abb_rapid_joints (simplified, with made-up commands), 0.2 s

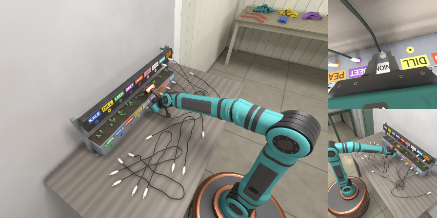R joints -4 -1 115 23 22 -31, 766 74 54, 69 20 -70, -27 96 0, 28. Camera 128 497 833, 53 -45 -72, -66 -75 -2
MoveAbsJ [-3.6,-1.2,115.5,23.2,22.3,-30.5], v10, fine, tool0;
g_MoveTo 28.4;

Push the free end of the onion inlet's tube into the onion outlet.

MoveAbsJ [-2.5,-3.5,115.9,27.4,26.0,-37.1], v150, fine, tool0;
